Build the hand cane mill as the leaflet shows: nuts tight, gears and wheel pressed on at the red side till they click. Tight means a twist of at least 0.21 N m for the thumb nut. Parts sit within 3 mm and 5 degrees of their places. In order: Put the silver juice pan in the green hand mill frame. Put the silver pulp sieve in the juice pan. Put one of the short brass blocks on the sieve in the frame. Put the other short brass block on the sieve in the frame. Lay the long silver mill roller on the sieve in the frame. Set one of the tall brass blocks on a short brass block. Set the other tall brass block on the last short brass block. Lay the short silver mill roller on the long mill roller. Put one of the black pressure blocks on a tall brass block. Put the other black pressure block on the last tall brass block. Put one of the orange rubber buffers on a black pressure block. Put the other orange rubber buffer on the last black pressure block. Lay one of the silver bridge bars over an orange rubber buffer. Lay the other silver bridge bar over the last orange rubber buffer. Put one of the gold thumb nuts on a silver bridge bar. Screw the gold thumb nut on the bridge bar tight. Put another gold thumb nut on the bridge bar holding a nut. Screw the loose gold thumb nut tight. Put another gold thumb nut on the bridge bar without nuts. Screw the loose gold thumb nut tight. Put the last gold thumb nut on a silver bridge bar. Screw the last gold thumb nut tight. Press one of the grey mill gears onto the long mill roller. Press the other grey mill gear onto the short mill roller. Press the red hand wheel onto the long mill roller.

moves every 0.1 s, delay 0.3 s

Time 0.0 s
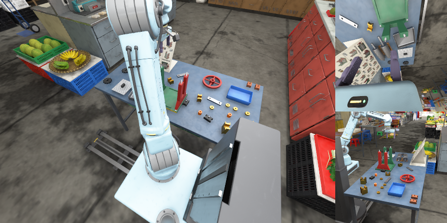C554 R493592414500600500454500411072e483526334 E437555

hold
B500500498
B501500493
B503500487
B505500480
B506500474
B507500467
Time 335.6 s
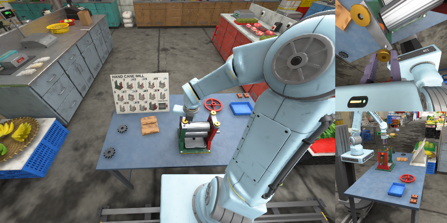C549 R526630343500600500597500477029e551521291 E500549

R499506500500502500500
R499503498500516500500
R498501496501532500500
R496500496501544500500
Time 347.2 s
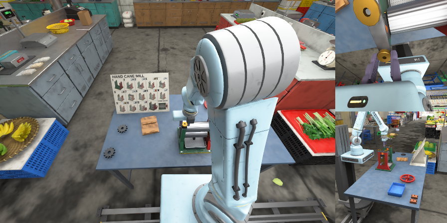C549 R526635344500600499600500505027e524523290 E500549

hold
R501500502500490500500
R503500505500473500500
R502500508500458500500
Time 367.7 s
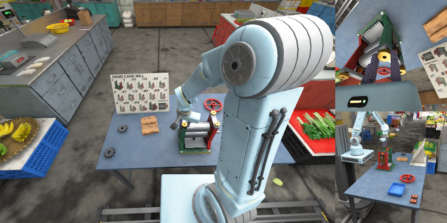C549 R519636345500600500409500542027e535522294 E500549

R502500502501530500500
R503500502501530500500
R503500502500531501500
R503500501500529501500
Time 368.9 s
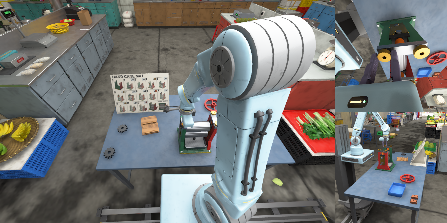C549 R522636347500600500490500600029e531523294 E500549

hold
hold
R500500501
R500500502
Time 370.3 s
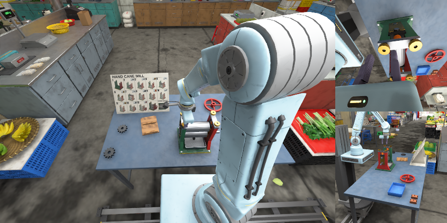C549 R520628349500600500492500600045e532521290 E500549

R448531519500510500500
R448532518500512500500
R449532518501512500500
R448532518501512500500
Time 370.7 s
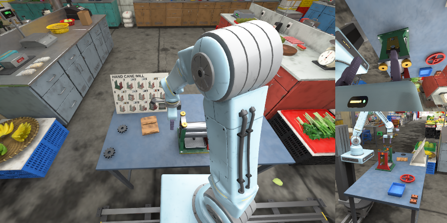C549 R503632355500600500503500600072e522526297 E500549

R448532519500513501500
R448532519500513501500
R448532519501512501500
R449532518501512500500
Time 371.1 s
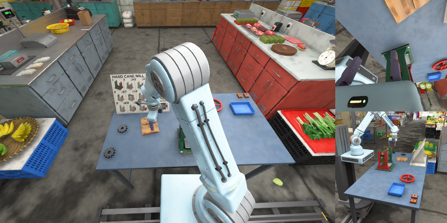C549 R480646363501600500520500598072e504539309 E500549

R449532519501512500500
R448532520501512501500
R448532519501511501500
R452533518500510501500
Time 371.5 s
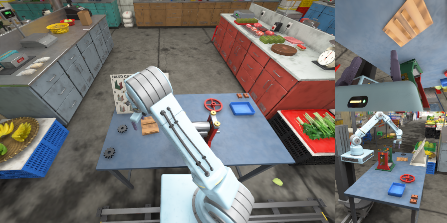C549 R458660371501600500539500592072e486556315 E500549

R456534516500510501500
R465534514501508500500
R474533510501506500500
R486526506
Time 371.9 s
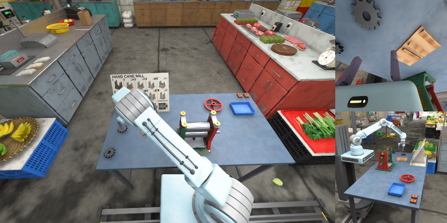C549 R436674378501600499554500584072e473579320 E500549

R496517503
R500508502
R500503501
hold
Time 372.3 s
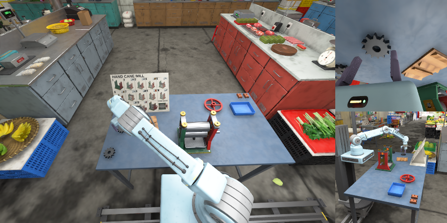C549 R425687382501600499561500579072e468600324 E500549

R500500500
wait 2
R500507500500501501500
R500513500
R500514500500500500500
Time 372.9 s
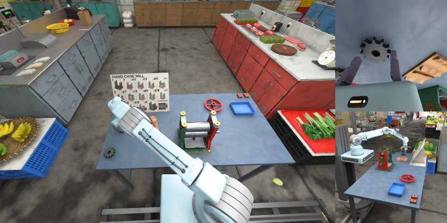C549 R425690383501600500561500579072e468602324 E500549

R500509500
R500504500
hold
hold
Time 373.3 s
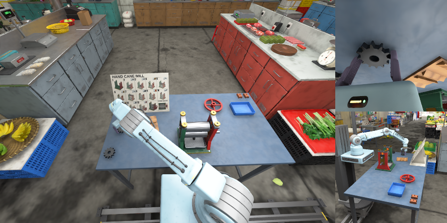C549 R425694383500600500562500579072e468605325 E500549

R500500500500500500487
hold
hold
R500500500
hold
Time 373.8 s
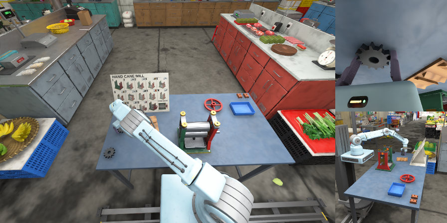C549 R425695383500600500562500579072e468605325 E500549

hold
R500495500
R500486500
R500479500
R500478500
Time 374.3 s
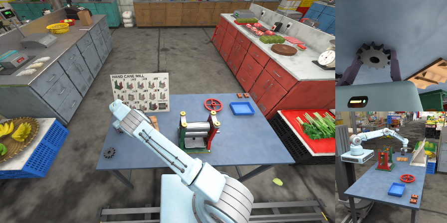C549 R424695383500600500562500579069e468605325 E500549

R500483500
R500488500
R500493500
hold
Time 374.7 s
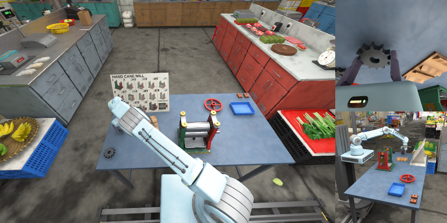C549 R425688383500600500562500579069e468600324 E500549

hold
hold
R505488495500499503500
R510474491499499505500
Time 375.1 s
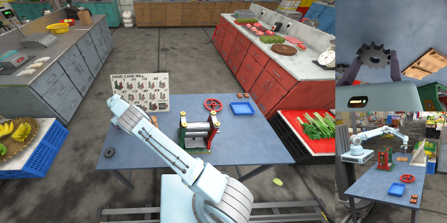C549 R425685383500600500562500579069e468598323 E500549

R518460487499499507500e517444494
R524456485499498508500e525437493
R531453484500498509500e534434493
R537453484500497510500e542437494
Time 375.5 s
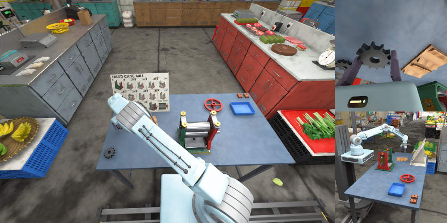C549 R427680381496600500561502579069e470590322 E500549

R542456486499497511500
R545459488499497512500
R548462489499497512500
R551465490500497512500
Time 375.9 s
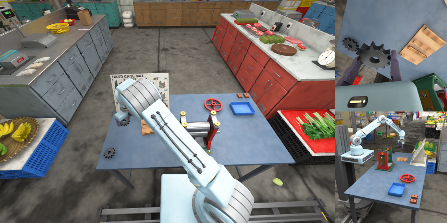C549 R439660374483599501557509582069e484562318 E500549

R554468492500497513500
R556470493500497513500
R557473494500497513500
R557475495500497514500
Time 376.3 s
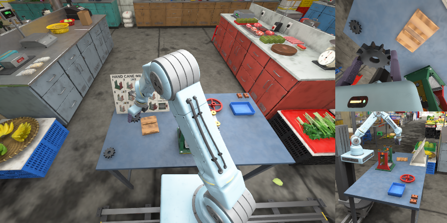C549 R459644369466594500551519584069e507542316 E500549

R558478496501497514500
R558480497501497514500
R559481498501497515500
R560483499501497515500
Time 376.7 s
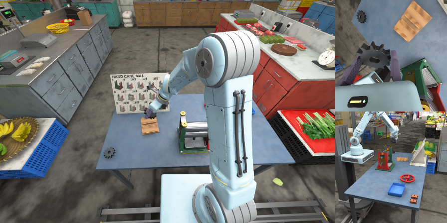C549 R483632366448586499542526587069e532531313 E500549

R560485499501497515500
R560486499501497515500
R561488500502498515500
R562491501502498514500e544510504
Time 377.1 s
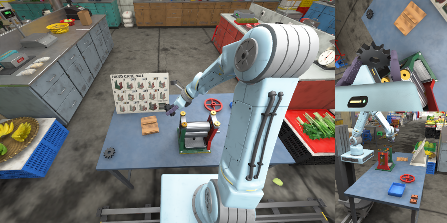C549 R508624365432573499532532589069e550528309 E500549

R563495500502498514500
R563499500502498515500
R562504500502499515500
R562510500502499514500
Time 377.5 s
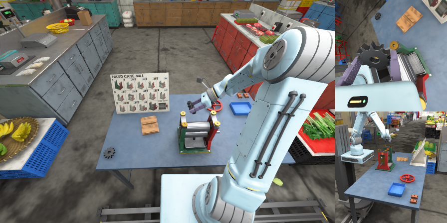C549 R535619364418558498522534592069e567531309 E500549

R558519500502499513500
R554528500502499513500
R549538499503499514500
R540545499503499513500
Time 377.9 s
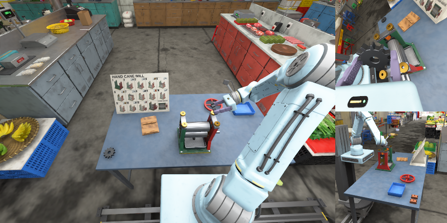C549 R561620364408540498512534593069e588541312 E500549

R530552499502500512500
R521556500502500511500e539565508
R513559500502500511500
R506558500501500510500
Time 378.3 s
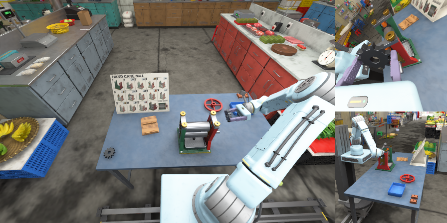C549 R582636363402521497504531595069e611562316 E500549

R500551500501500508500
R496541499501500506500
R491524499
R488509500500501501500
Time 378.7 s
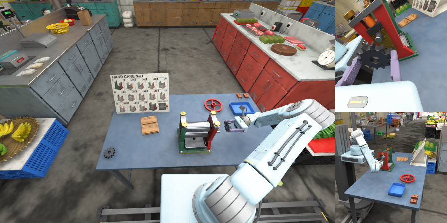C549 R588661363400505497499528596069e624591320 E500549

R491500500
hold
R499500500
hold
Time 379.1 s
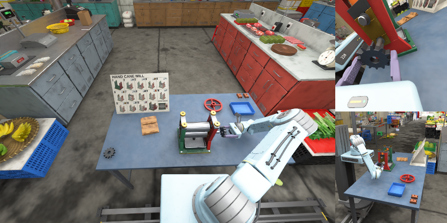C549 R585672363400500498498526596069e626603322 E500549

hold
hold
R496500500
R492500500
